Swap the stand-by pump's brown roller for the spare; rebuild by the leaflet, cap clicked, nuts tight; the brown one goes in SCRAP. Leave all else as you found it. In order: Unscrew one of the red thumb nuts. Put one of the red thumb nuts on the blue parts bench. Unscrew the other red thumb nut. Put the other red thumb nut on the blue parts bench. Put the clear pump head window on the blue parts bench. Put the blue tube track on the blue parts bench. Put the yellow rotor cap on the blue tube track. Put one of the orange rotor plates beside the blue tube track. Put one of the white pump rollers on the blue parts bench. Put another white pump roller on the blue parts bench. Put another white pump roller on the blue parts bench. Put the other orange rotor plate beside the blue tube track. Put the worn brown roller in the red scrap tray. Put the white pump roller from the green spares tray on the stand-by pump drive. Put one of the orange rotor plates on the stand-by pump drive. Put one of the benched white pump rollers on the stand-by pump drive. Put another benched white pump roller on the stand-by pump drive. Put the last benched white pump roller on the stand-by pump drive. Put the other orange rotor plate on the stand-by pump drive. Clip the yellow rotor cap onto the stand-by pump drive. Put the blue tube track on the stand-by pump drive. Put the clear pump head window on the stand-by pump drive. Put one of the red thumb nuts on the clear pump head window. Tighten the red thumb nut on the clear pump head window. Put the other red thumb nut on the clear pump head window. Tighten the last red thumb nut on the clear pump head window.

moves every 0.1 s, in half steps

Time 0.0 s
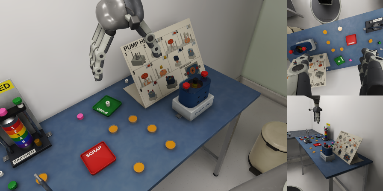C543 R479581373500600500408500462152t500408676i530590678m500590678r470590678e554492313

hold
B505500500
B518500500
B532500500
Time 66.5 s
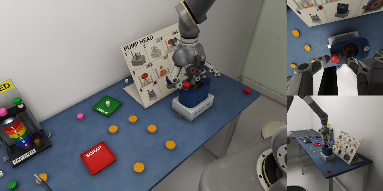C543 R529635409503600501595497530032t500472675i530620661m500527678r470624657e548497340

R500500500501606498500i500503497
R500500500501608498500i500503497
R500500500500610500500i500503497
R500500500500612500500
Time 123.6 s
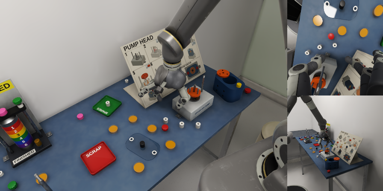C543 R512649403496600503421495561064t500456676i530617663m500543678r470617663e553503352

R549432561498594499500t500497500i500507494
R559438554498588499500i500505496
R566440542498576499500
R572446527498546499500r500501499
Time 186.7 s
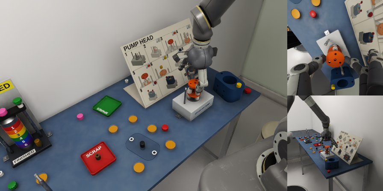C543 R540642418499600503483497598053t500461676i530608670m500537678r470607671e562501351

R498506499t500507499m500489498r500499501
R498512499t500506499i500497502m500490498r500497501
R500516500i500497502m500491498
R500520500t500505499i500498501
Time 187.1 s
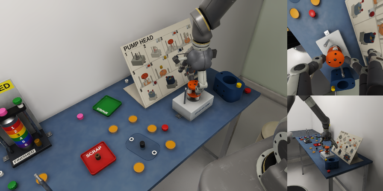C543 R539644418499600503483497598053t500461676i530605672m500537678r470604672e562502352

R500520500i500501499r500496502
R500512500i500501499r500494503
Rt500506499i500499500m500490498r500494503
Rt500507499i500497502r500495502
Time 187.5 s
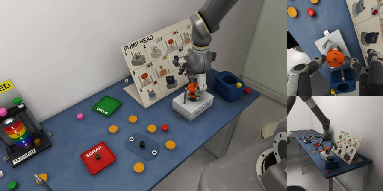C543 R540647418499600503483497598053t500460676i530604672m500537678r470599674e561504354

Ri500496502m500489498r500496502
Ri500496502
Ri500498501
Ri500499500m500490498r500499500
Rt500499502i500504498m500499502r500504498
Rt500479506i500512492m500513504r500515492
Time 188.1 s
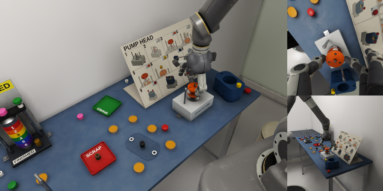C543 R539647418499600503483497598053t500460676i530599675m500537678r470595676e561503354

Rt500459504i500516490m500535504r500517491
Rt500456499i500516489m500550498r500516490
Rt500467496i500514489r500515489
Rt500483495i500510492m500521495r500513490
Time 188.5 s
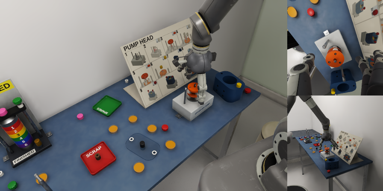C543 R539647418499600503483497598143t500417680i530618662m500583680r470616664e561503354

Rt500490496
Rt500493497
R500498500t500500498m500496500
R500484500t500510499m500488500r500501499
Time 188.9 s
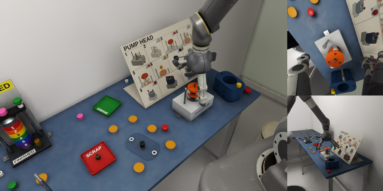C543 R539647418499600503483497598152t500408676i530625657m500589678r470624658e561503354

R500470500t500511500m500488500
R500456500500504500500t500510499m500489499
R503450500500508500500t500508500m500489500
R509448502500512500500t500507500m500489500
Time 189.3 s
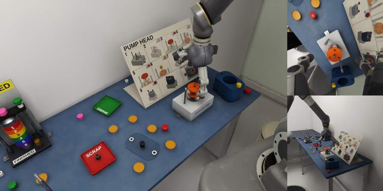C543 R540638418499600504486496599128t500422676i530625657m500573678r470625657e562500348

R518450503498520499500t500507500m500488500
R526454505498530499500t500507500m500488500
R534462508498538499500t500507499m500488500
R546480509500544500500t500508499m500488500
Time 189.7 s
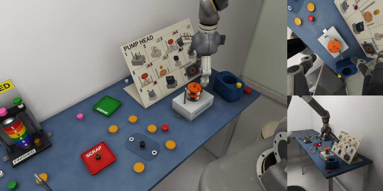C543 R545628419500600503508497600105t500430676i530625657m500558678r470625657e562496342

R556498509499546502500t500509499m500488499
R560510510497548500500t500509500m500488494
R560516510498548499500t500510500m500488488
R557522510500548500500t500510500m500487484
